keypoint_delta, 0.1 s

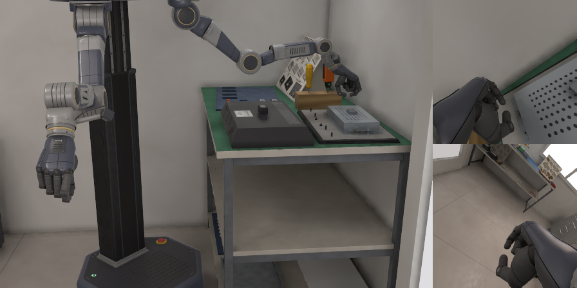R -327 447 1028, 0 100 0, 10 0 -99, 4, tips 18 33 106, 18 61 108, 7 43 74, -10 40 66, -22 39 60. L 530 443 2037, 0 100 0, -99 0 -11, 5, tips 18 -33 107, 18 -61 108, 7 -44 74, -10 -41 65, -22 -39 59. Base. Camera 525, 0 30 95, 100 1 0

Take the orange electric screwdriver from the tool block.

R500500500500500505501500496t500500500i500500500m500500500r500500500l500500500 L500494500504499501495499500t500500500i500500500m500500501r500501501l500500500 B500500500
